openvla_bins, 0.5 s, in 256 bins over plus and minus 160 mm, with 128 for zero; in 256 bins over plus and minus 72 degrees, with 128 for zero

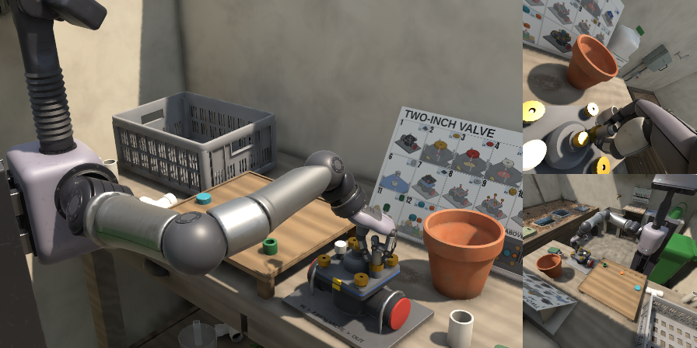R 211 152 1133, 3 90 43, 99 4 -16, 7, tips 12 25 104, 13 54 105, 5 36 56, -8 34 51. Base. Camera 768, -4 -91 -42

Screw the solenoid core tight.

128 128 128 128 126 127 0 129 135 126 129 122 126 128 128 132 128 128 130 128 128 128
